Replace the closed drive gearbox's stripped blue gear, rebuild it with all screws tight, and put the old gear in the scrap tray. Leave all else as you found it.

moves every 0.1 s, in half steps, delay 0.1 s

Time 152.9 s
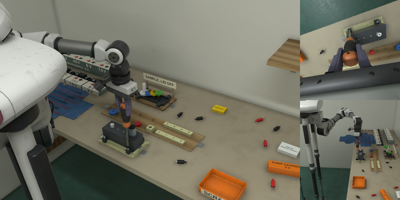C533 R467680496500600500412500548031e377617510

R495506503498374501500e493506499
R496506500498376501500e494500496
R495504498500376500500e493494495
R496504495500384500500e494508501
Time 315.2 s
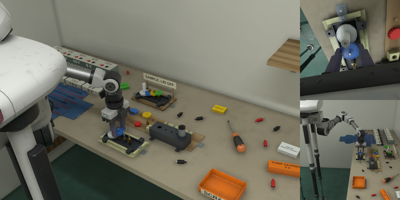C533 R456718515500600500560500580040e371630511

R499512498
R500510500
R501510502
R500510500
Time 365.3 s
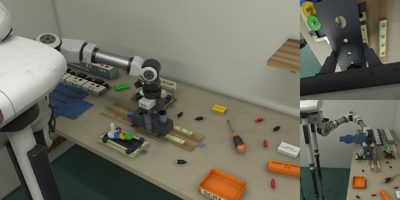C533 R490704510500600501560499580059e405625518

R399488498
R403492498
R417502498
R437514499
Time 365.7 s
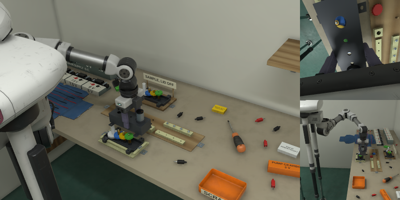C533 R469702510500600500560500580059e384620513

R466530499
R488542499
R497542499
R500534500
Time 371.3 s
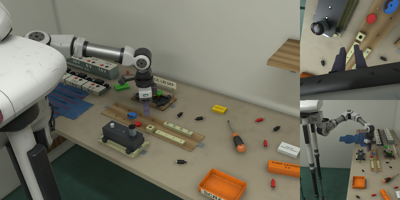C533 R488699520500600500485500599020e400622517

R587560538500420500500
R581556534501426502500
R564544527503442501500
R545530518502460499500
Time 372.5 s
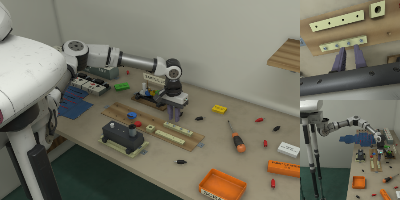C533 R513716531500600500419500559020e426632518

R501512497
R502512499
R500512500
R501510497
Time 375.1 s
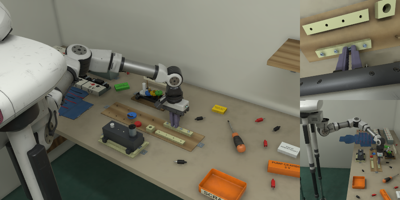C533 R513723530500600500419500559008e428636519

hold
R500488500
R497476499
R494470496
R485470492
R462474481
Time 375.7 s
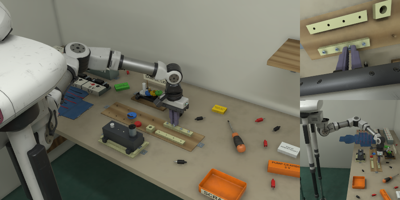C533 R513719530500600500420500559008e427634519

R438478468
R414476455
R398474445498502501500
R398476445
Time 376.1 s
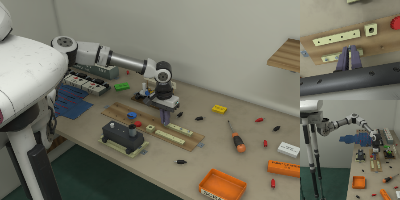C533 R501714523500600501419500559008e415627519

R409482451
R433496464
R457506476
R481508489
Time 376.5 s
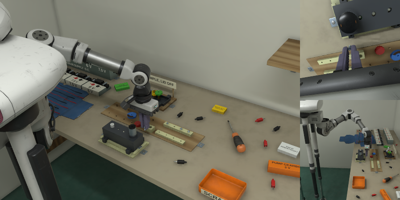C533 R482711513500600500420500560008e398619516

hold
hold
R500500500
hold
R500504500
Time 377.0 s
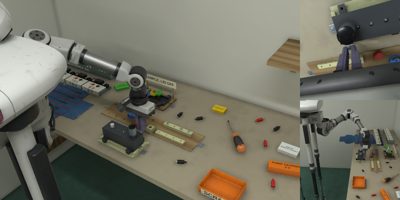C533 R480712512500600500420500560008e396619516

R500508500
R500512500
R500512500
R500512500
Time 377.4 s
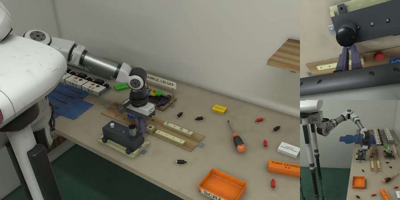C533 R480714512500600500420500560008e396620516

R500510500
R498510501502498499500
R498510501
R500512500
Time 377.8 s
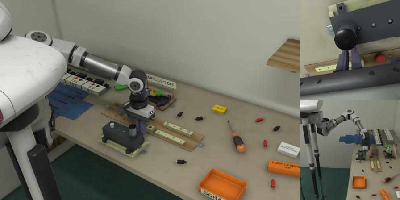C533 R479716512500600500420500559008e396621517

R502512499
R500510500
R500506500
R500504500
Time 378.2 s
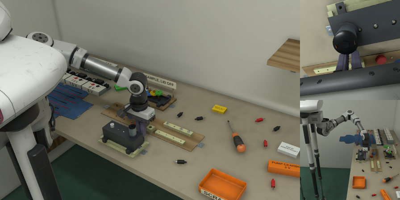C533 R479718512500600501419500559008e397622517

R500504500
R500506500
hold
R500504500
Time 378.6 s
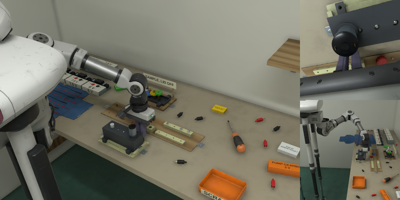C533 R480719512500600501419500559008e397623517

R500506500
R500500500
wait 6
R500502500
R500504500
R500506500
R500500500
hold
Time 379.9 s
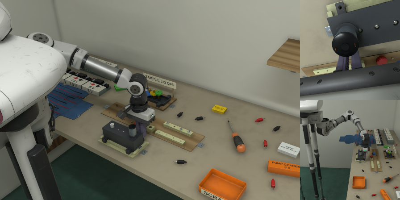C533 R480719512500600501419500559008e397623517

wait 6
R500502500
hold
R500504500
hold
hold
R501502502
R500502500
hold
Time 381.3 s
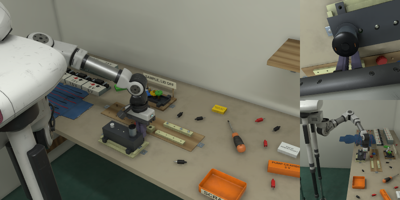C533 R480719512500600500419500559008e397623517

R501502497
R499502498
R497502499
R496502500
R496502502
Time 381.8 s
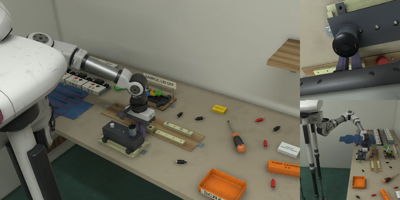C533 R479719511500600501419500559008e397623517

R503502501
hold
R503502501
R501502502
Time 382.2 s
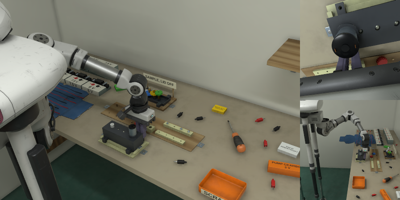C533 R479720511500600500419500559008e397623517

R501504502
R500504500500500500500
R500504500
hold
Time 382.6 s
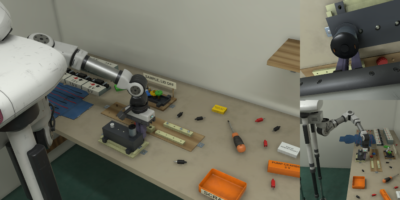C533 R479720512500600500419500559008e397624517

R500502500498500501500
R500502500
R500504500
hold
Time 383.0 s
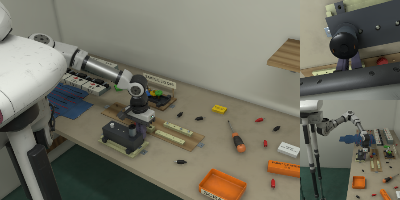C533 R479721512499600500419500559008e398624518

R500506500
hold
R500504500
hold
R499502498
hold
R500500500
hold
hold
hold
hold
R500500500500500500510
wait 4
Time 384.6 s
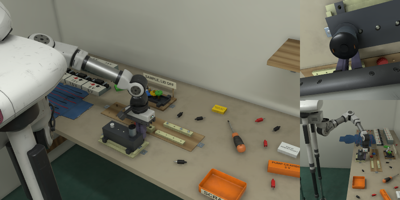C533 R479721512499600500419500559008e398624518

hold
R500492500
R500476500
R502462504
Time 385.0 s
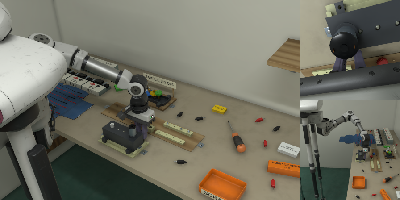C533 R479720512499600499419500559018e397624517

R507454505500500500503
R520460517
R536476533
R554496552
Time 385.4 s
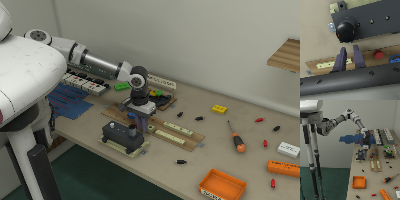C533 R481711513499600500419500559019e397620516

R573514567
R581522574
R577524571
R565520560501500497500
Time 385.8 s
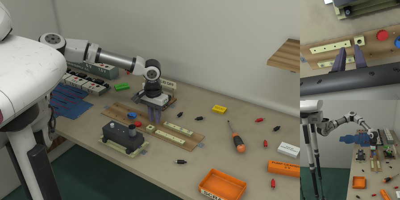C533 R495713526499600499419500559021e410626519

R545514542
R526508525
R512504510
R504500503
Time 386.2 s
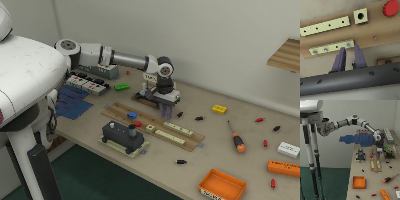C533 R505716536500600499419500559021e420632519

hold
hold
R500502500
R502506499
R502510499
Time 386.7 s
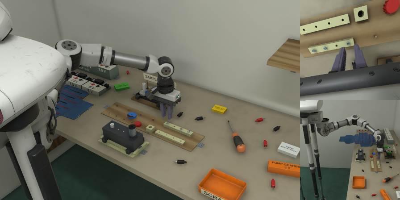C533 R506716536500600500419500559021e420632519

R501512497
R501512497
R501512497
R502512499
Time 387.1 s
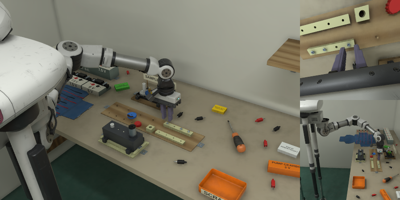C533 R506718536500600500419500559021e421633519

R502512499
R502510499503500501500
R501510497
R501512497
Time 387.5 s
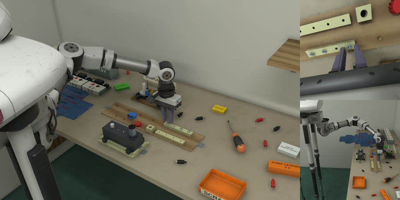C533 R506720536500600500420500559021e421634520

R500512500
R501512502
R500510500
R500512500
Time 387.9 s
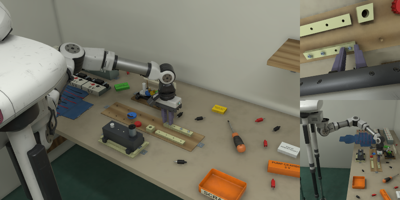C533 R506723536500600501420499559021e422635520

R500500500
hold
hold
hold
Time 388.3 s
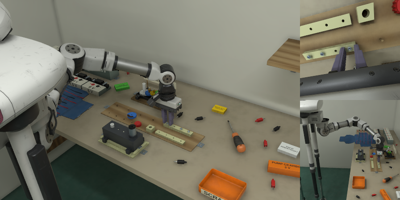C533 R506723536500600501420499559021e422635520

hold
hold
R500500500500500500479
hold
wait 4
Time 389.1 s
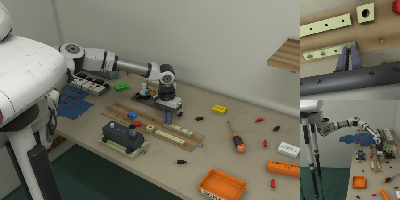C533 R506723536500600501420499559008e422635520

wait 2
R500488500
R499476498
R493470499
R482472500
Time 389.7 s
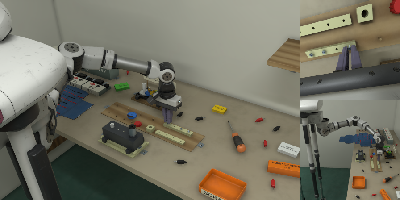C533 R506720535500600501420499559008e422634520

R456480497
R430486494
R403486492
R384484490
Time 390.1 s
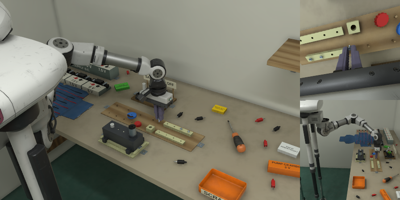C533 R495716534500600501420499559008e413629519

R374482488
R376482487
R383484488
R397488490
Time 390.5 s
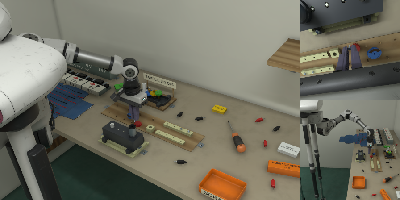C533 R469712532500600501420499559008e389622515

R423490493e422504473
R451494495e441524484
R477498498499500498500
hold
